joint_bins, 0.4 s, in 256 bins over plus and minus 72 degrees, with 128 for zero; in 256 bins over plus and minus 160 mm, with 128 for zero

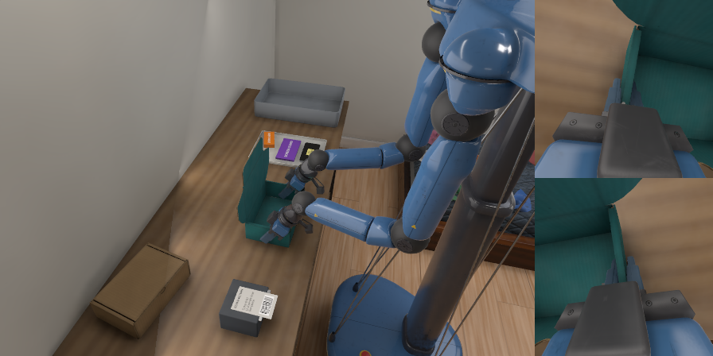R joints -17 -5 93 -13 -57 21, 505 -130 31, 55 -3 -84, -1 -100 3, 14. L joints -19 -4 91 -12 -56 22, 511 105 27, 54 -1 -84, -1 -100 0, 14. Torso joints 747. Base. Camera 277 969 1004, 20 -75 -63, -96 -26 1

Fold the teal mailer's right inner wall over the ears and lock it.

128 129 124 127 131 130 27 128 128 128 128 128 128 31 128 128 128 128
